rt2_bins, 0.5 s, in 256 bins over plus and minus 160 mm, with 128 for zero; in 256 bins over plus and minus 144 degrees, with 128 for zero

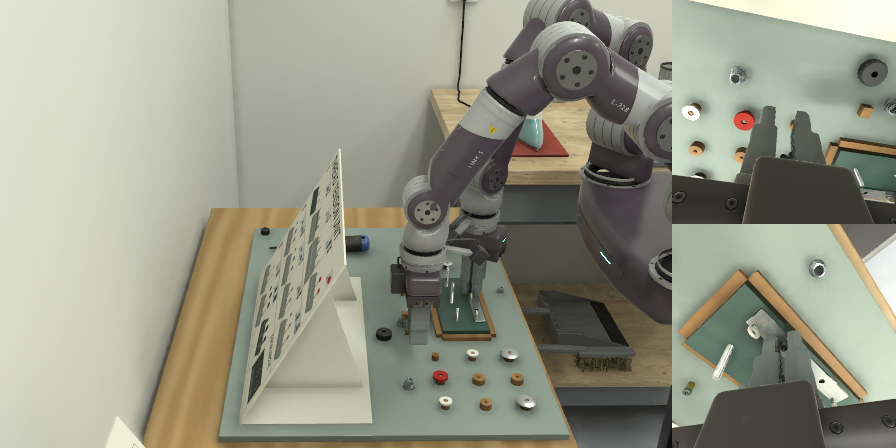R 349 -23 43, 1 0 -100, -87 50 -1, 8. L 468 177 78, 1 0 -100, 0 -100 0, 17. Base. Camera 604 1219 781, -1 -90 -44, -100 1 0

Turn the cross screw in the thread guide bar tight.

0 128 128 128 128 128 116 193 128 128 128 128 128 128 210 128 128 128
